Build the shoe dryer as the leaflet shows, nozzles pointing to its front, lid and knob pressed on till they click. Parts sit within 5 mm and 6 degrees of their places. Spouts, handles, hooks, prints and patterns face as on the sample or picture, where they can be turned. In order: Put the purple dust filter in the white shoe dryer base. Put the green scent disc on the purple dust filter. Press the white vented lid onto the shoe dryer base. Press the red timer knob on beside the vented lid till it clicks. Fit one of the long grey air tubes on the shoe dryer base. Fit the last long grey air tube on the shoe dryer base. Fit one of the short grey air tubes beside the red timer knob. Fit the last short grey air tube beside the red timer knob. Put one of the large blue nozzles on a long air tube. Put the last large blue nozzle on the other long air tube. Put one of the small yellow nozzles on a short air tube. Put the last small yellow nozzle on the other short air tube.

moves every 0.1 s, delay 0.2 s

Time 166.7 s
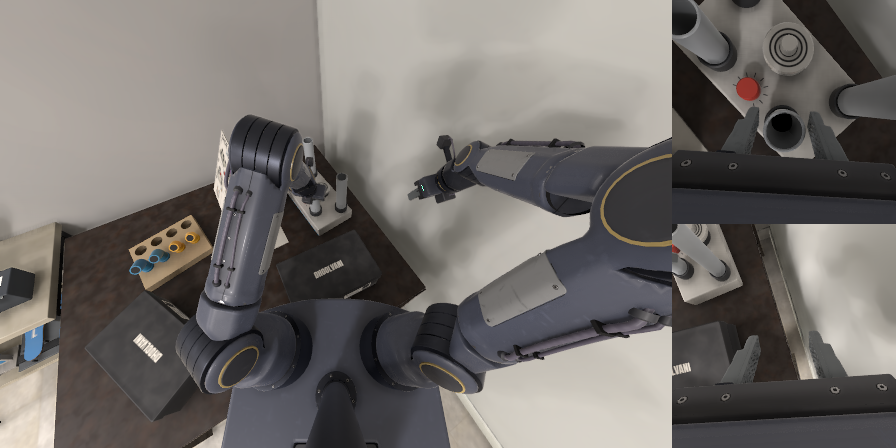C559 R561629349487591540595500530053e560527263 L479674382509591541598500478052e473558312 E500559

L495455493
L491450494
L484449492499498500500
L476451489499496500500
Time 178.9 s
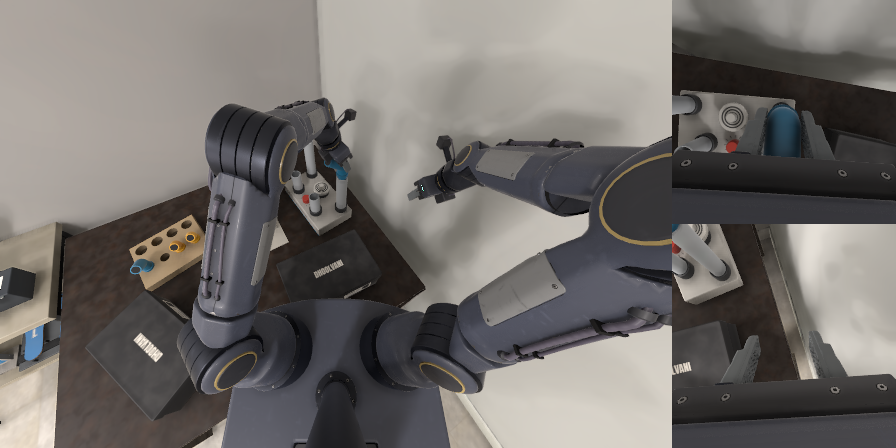C559 R561629349487591540595500530053e560527264 L506636385531592522557501418035e473548303 E500559

L499518498
hold
hold
hold
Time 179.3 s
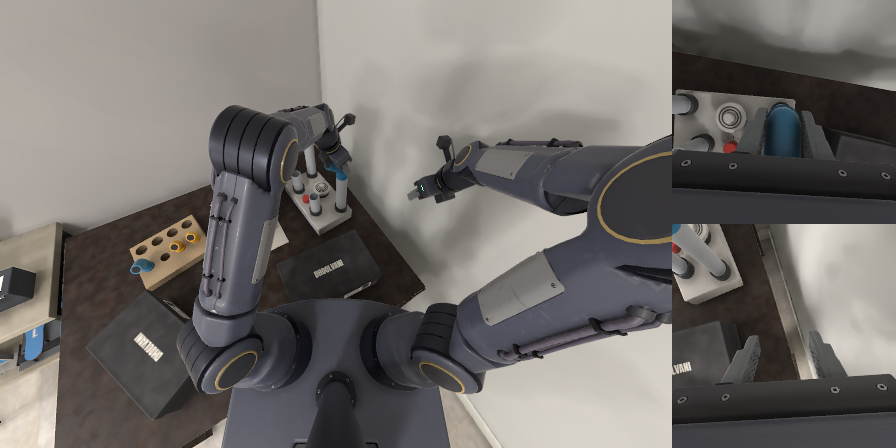C559 R561629349487591541595500530053e560527265 L507639385532592522557500418035e473549305 E500559

L499508500e505504501
L499501500499501501514e505502499
L500500500
L500499499
hold
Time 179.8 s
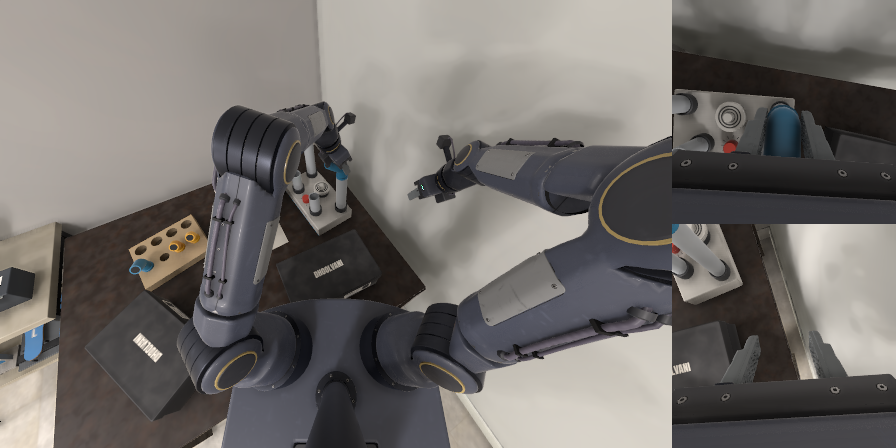C559 R561629349487591540595500530053e560527264 L506638385531593521556499417036e474549303 E500559

L499496498
L497489498
L495478497
L494468495
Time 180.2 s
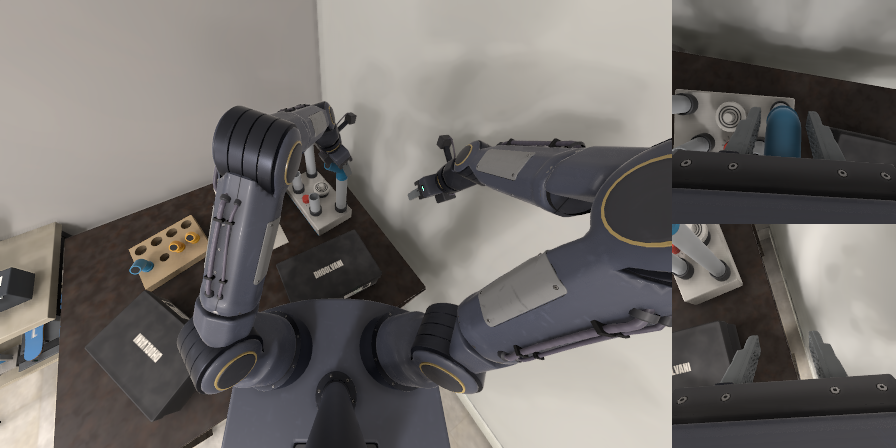C559 R561629349487591540595500530053e560527263 L506638385531593521556500417049e474549303 E500559

L491463494
L481465490500498501500
L469472486499496503500
L457481481498493505500
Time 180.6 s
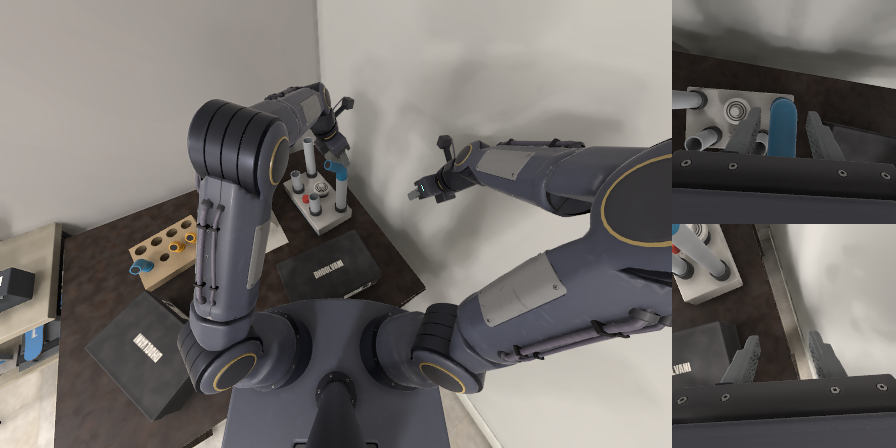C559 R561629349487591540595500530053e560527263 L503625383531593521556500417049e471544299 E500559

L449490479497491506500e489485480
L447497478497490507500
L447502478497491507500
L446506477498491507500
